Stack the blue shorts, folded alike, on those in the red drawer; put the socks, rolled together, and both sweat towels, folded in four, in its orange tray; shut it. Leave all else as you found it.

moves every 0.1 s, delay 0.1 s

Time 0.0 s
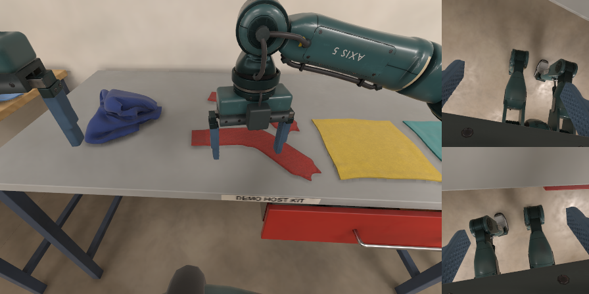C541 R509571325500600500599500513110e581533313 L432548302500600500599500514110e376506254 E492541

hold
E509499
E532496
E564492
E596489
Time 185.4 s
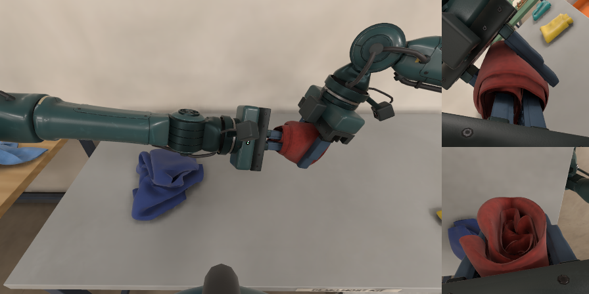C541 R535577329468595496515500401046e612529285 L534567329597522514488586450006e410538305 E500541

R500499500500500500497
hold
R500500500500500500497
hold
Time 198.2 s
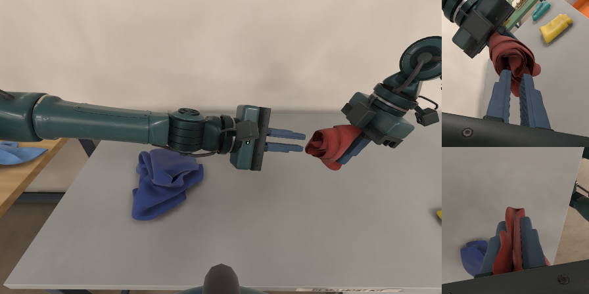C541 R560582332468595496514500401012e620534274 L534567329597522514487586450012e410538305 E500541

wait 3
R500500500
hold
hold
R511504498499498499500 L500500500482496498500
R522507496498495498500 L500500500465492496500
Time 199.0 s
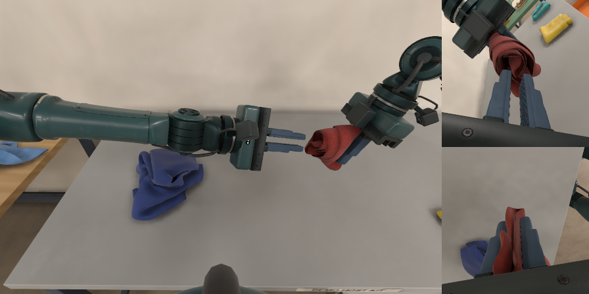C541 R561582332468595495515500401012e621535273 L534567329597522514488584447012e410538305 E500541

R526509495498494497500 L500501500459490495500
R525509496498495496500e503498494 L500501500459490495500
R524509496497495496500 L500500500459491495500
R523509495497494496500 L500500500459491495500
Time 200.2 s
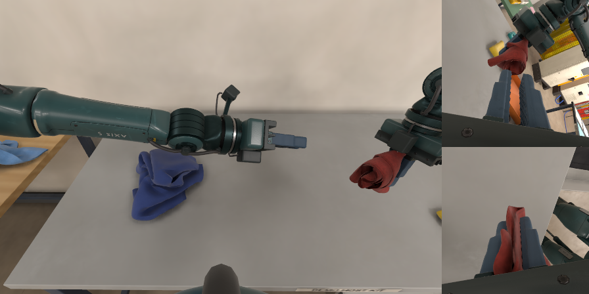C541 R591596326486597479538486408012e624538267 L534567328596523514526422443012e412532305 E500541

R519513494497495497500 L500500500459490495500
R518513494497495497500 L500500499459491495500e507486500
R518513494497495497500 L500500500459491495500e506482499
R518515493498495497500 L500500500459490495500
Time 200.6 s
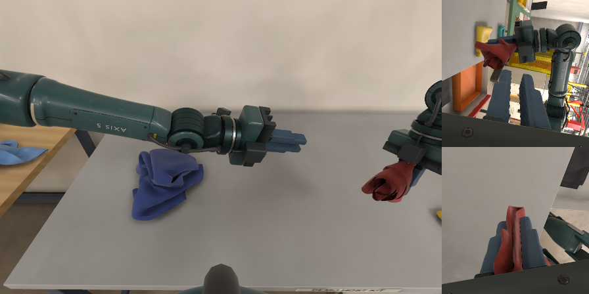C541 R599602323491596474543480412012e625539266 L534567328597522513522403505012e415526305 E500541

R518515493498495497500 L500501500459490495500e504495500
R517514494497495497500 L500500500459491495500
R516514494497495496500 L500500500459491495500
R516515493497494496500 L500500500459490495500
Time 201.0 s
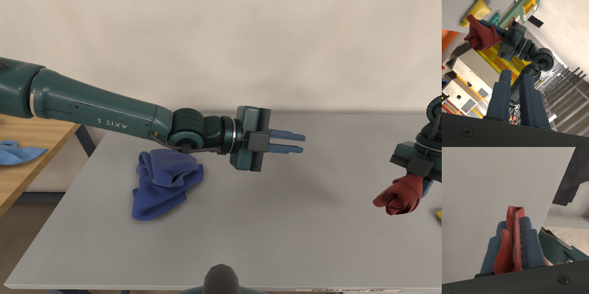C541 R607608321498595470548475416012e625541266 L534567328597522513509424564012e416524305 E500541

R515514494497494497500 L500500500459490495500e502498500
R514514494497495497500 L500500500459490495500
R513515495497495497500 L500500501459491495500e502498500
R512514495497495497500 L499500501458491495500
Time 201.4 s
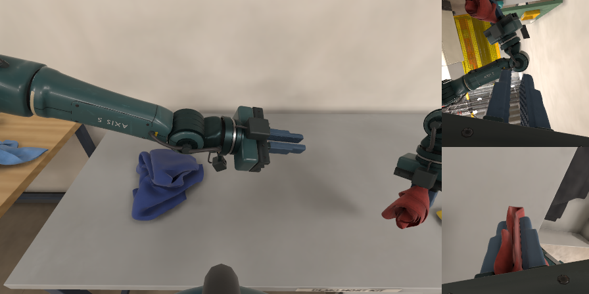C541 R613615318505594466553469421012e625542266 L534567328597522513492477597012e416523305 E500541

R510513496497495497500 L500499500459490495500
R509513496498495497500 L500500499459490495500e499501500
R507512497498496497500 L500501500459490495500
R506511497498497498500 L500500500459490495500e500500500
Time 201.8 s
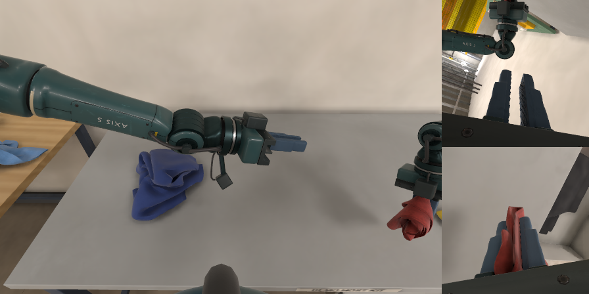C541 R618621316511593464558464426012e624544267 L534567328597522514479539589012e416523305 E500541

R505511498499498499500 L500500500459491495500
R505511498499498499500 L500499500459491495500e500501500
R505511498499498499500 L499500501459490495500
R505511498499498499500 L500500501459490495500e499501500
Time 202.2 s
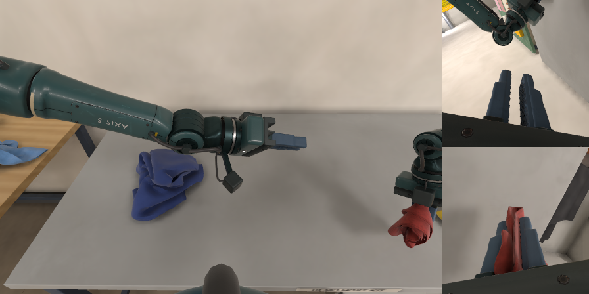C541 R620626315514592462559462429012e624546268 L534567329597522514474589538012e415524305 E500541

R504511498499498499500 L500500500459490495500
R504511498 L500500500459491495500e500500500
R503510498499498499500 L500500500459491495500
R503509499 L501500499459490495500
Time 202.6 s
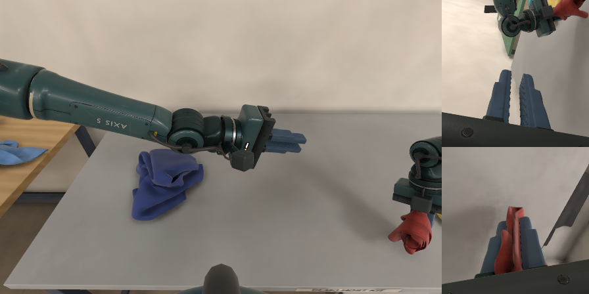C541 R622631314516591462560460431012e623547269 L534567329597522514480596482012e415524305 E500541

R502510499500498499500 L500500499458490495500e499501500
R502510499499498498500 L499500500459491495500
R502509500 L500500500459491495500
R501508500499499499500 L500501501461491495500
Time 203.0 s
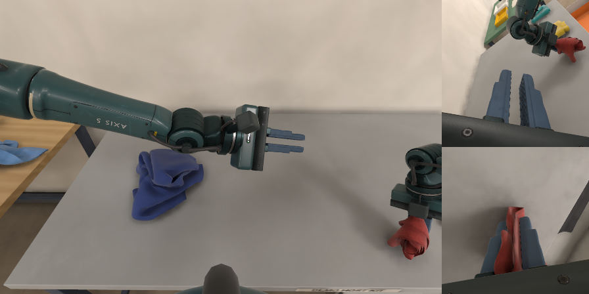C541 R623635314519590461561459433012e622549271 L534567329597522514495567426012e415525305 E500541

R500505499 L500500500476494497500
hold
hold
L500500500500500500500
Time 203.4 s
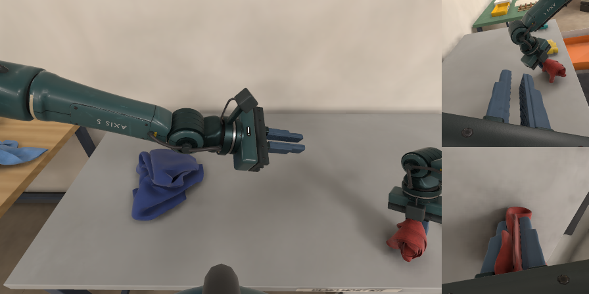C541 R623637314519590461561458433012e622549271 L534567329596522514503543410012e415525305 E500541

hold
hold
R500500501501499500540
R501499501501499501540
R500498501501500501540
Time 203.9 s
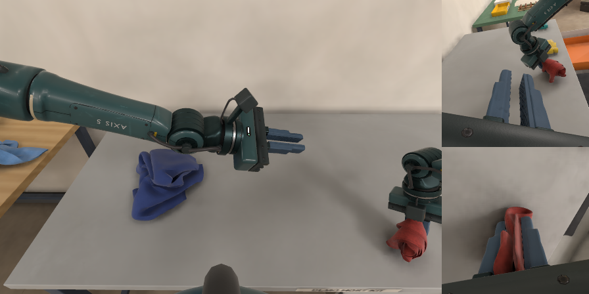C541 R623637314519591462562459433025e622549271 L534567329596522514503543410012e415525305 E500541

R500497501501500501540
R500496501501500501536
R500495501501500501500
R499493502502500501500
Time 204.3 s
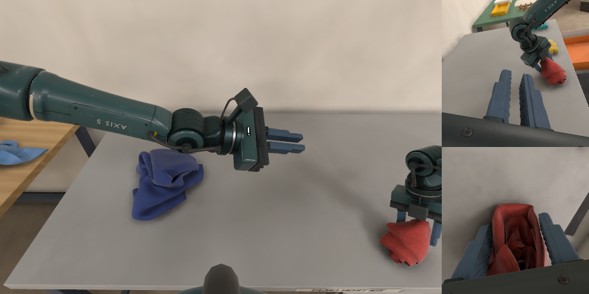C541 R623635314518592464563461432061e623548269 L534567329596522514503543410012e414525305 E500541

R499490503504500501500e504492493
R498485505504501502500
R497481507504501502500
R497477508504500502500
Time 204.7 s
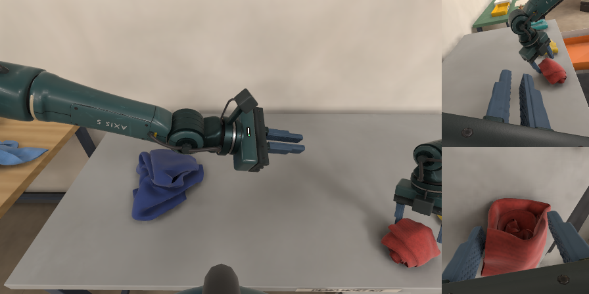C541 R622629317515594469563467430070e624545266 L534567329596522514503543410012e415526305 E500541

R496475509504500502500
R495475508504500502500
R494475507504500503500
R490475506505496504500
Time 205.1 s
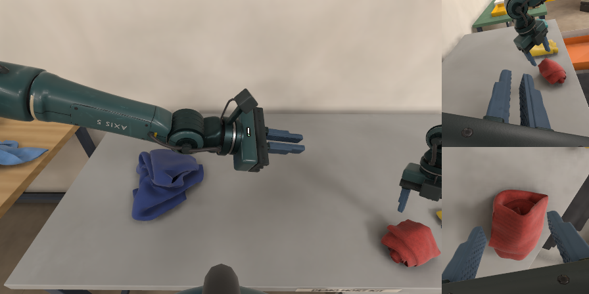C541 R620618320512596476564474428070e626543263 L534567329596522514503543410012e415526305 E500541

R485476505506491504500
R478476505507490505500
R471476505507489505500
R465475505507489505500
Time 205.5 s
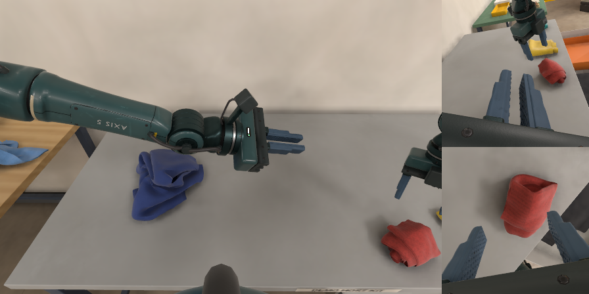C541 R609605323507599489577488438070e628540259 L534567329596522514503543410012e415526305 E500541

R459474504507489505500
R455474504507489505500
R456476503507490505500e498493504
R473485501504494504500e499493502
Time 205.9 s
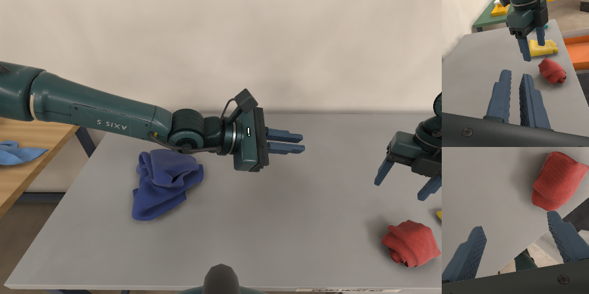C541 R592595324501600499586498449070e628538259 L534567329596522514503543410012e415525305 E500541

R491495500
hold
hold
hold
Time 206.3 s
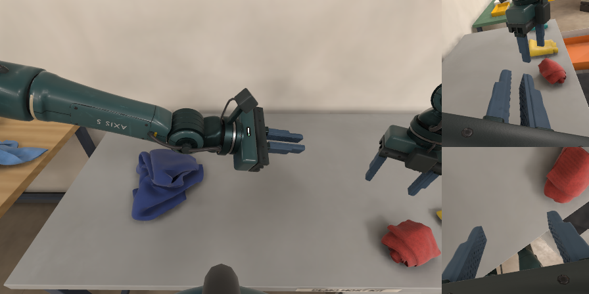C541 R589594324500600500587500451070e627537259 L534567329596522514503543410012e415525305 E500541

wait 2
L500499501
L499497502500499499500e500497499
L498494504499498497500e499498499
L498492505499497496500e497499499
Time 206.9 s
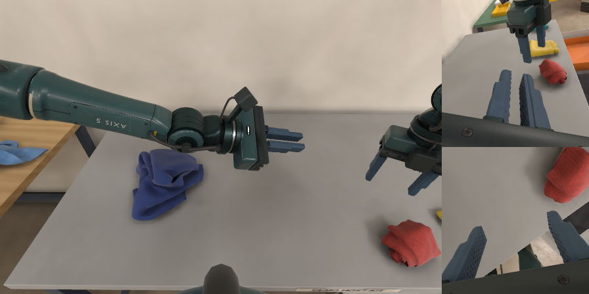C541 R590594324500600500587500450070e627537259 L534566329597521515504543410012e414524305 E500541

L497490507499497496500e497501499
L495488509499496495500e494500498
L493485512499494494500e492500497
L492484514498493493500
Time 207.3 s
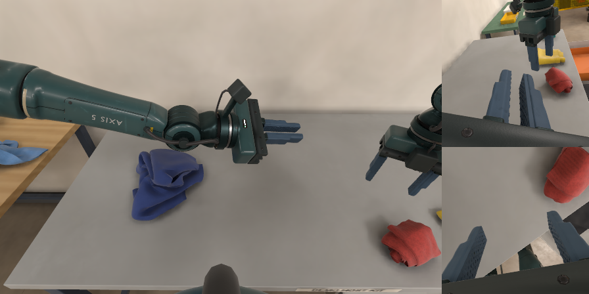C541 R590594324500600500587500450070e627537259 L532561333597514520513541410012e412525304 E500541

L490483517498492493500
L487482520499490493500e491499496
L485482522499489493500e489502496
L482482525498487493500e488501495
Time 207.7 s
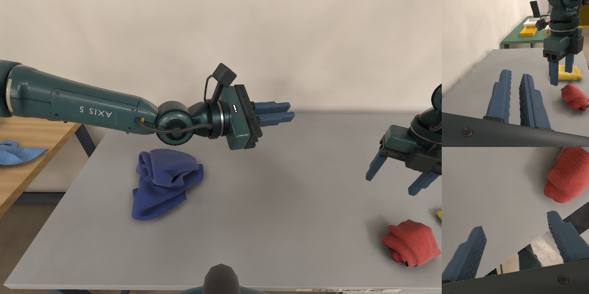C541 R590594324500600500587500450070e627537259 L527553341594505533529536412012e408524302 E500541

L478483527497486493500e490501495
L475485529497484494500e488499494
L472488530497483495500e489499494
L467492530496482496500e488500493
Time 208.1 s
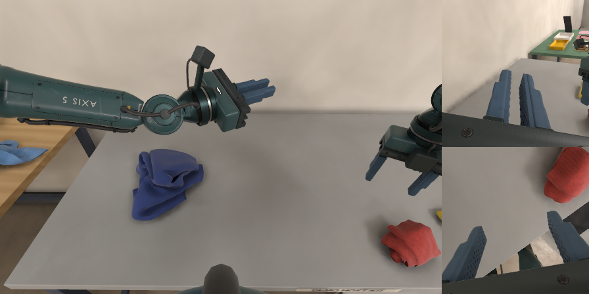C541 R590594324500600500587500450070e627537259 L516546353584498554552529420012e403525299 E500541

L464495530495481498500e486500492
L461499529494480500500e487500492
L459504526493480501500e488500492
L457510523491480503500e488501492
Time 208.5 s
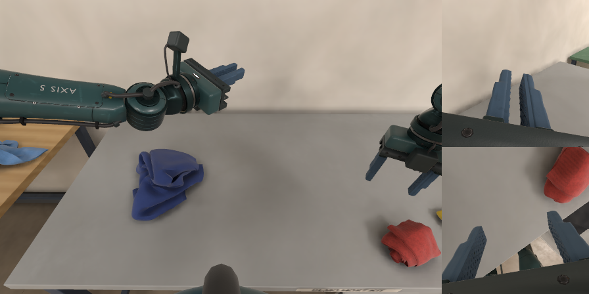C541 R590594324500600500587500450070e627537259 L499545366565501576574522436012e397525296 E500541

L456515518489481505500e487501491
L456519513487483506500e488501491
L457522508485485507500e489500491
L459525502484486509500e489500491
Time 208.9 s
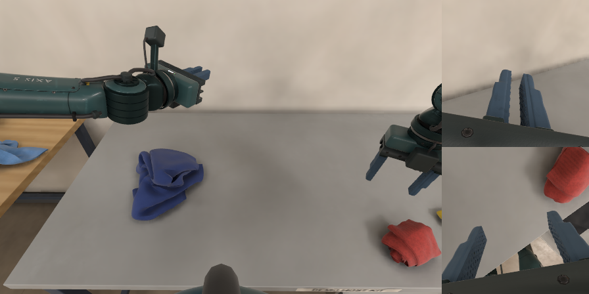C541 R590594324500600500587500450070e627537259 L480552372541520589588518455012e391525291 E500541

L460528497483488510500e489502491
L460529492482490510500e489502490
L458530489480491511500e488502489
L455531486479492512500e489502489
